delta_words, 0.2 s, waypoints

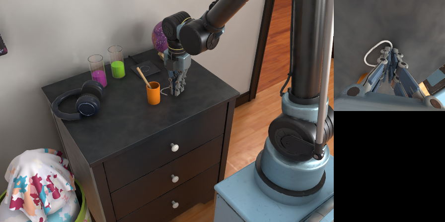R 23 719 970, 0 100 0, 82 0 -57, 4. Camera 740, -1 65 76, 100 2 0

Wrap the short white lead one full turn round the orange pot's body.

R left 5 near 8 cw 18 close 4
